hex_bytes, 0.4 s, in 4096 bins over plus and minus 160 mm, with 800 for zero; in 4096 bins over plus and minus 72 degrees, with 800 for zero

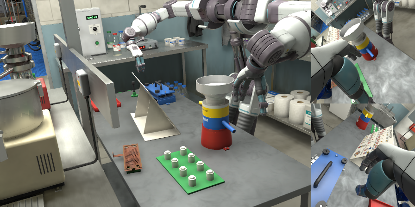R -153 489 2085, 1 100 -2, 31 -2 -95, 44, tips 21 26 153, 33 90 154, 9 91 154. L 301 411 1057, -1 100 0, 24 0 -97, 119, tips 21 22 147, 30 -137 149, 5 -138 150. Base. Camera 716, -3 34 94, 100 9 0

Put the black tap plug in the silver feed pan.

7293888FE8008008A79FF800800800800800800800800800800800800800800800000800800800800800800800800800800800800
